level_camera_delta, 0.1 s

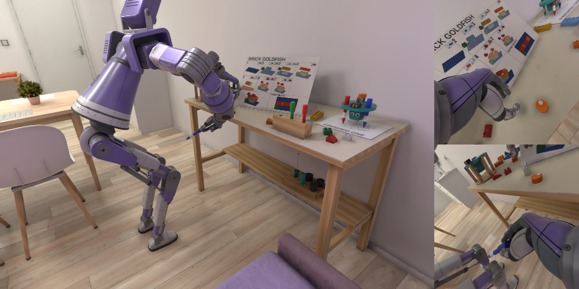R -98 440 1127, -81 56 19, 42 33 85, 11, tips 15 34 124, 23 60 125, 6 59 125, -10 43 56. L 64 326 1314, 0 100 1, -96 0 -29, 34, tips 15 -22 125, 24 -71 125, 6 -71 125, -10 -40 66. Base. Camera 1168, -2 43 90, 100 6 0

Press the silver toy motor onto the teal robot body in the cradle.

R500500500500500500489t502515495i499491497m500493497r500500500 L500527501500500500501t500500500m500500500r500500500 B500500500
